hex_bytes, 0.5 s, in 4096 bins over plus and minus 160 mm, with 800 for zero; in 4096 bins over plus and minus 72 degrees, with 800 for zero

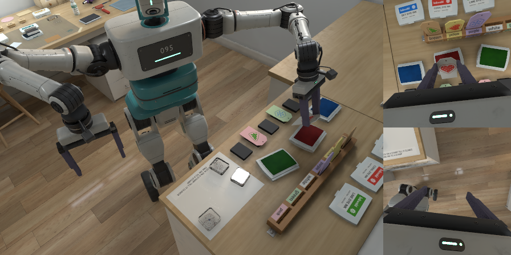R -334 668 504, 0 100 0, -89 0 -45, 128. L 384 736 713, 22 95 -21, -72 1 -69, 59. Base. Camera 834, -6 73 69, 100 8 0

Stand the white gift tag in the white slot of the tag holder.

800800800800800800000B17E5A8047FAAED801935800800800
